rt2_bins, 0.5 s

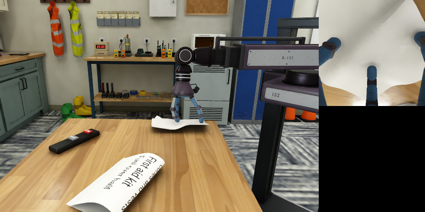R 477 -296 918, 16 13 -98, 49 85 19, 94, tips 0 -63 147, 70 40 146, -18 10 146. Camera 1148 289 1260, -65 -69 -31, -73 68 1

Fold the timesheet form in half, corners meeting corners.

0 128 128 124 128 128 128 87 128 128 128 128 128 128 128 128 128
